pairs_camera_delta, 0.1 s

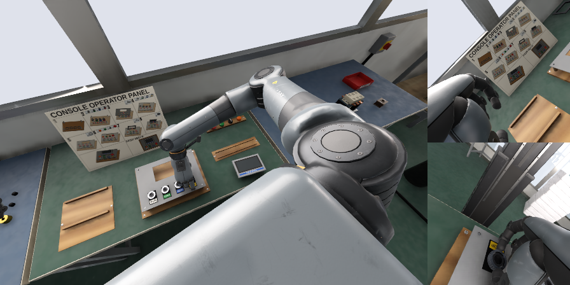R -106 162 678, 0 55 84, 22 82 -54, 13, tips 17 27 108, 26 71 109, 6 43 75, -13 40 67. L -531 205 373, 0 54 84, 14 83 -54, 19, tips 18 -21 108, 26 -70 109, 6 -44 75, -13 -40 67. Base. Head -33 57. Camera 715, 0 -54 -84

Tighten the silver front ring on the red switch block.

R: position x=+3 y=-2 z=+0 rotation rx=-0.6 ry=+15.1 rz=+23.5 grip=-13 thumb thumb_x=+1 thumb_y=+8 thumb_z=-3 index index_x=-1 index_y=-11 index_z=-4 middle middle_x=+0 middle_y=+0 middle_z=-3 ring ring_x=+0 ring_y=+0 ring_z=-3 | L: position x=+3 y=-2 z=-1 rotation rx=+0.0 ry=-0.1 rz=+0.1 grip=+1 thumb thumb_x=+1 thumb_y=+0 thumb_z=+0 index index_x=+0 index_y=+0 index_z=+0 middle middle_x=+0 middle_y=+0 middle_z=+0 ring ring_x=+0 ring_y=+0 ring_z=+0 | base forward=+0 left=+0 turn_left=+0.0 | head pan=+0.1 tilt=+0.0
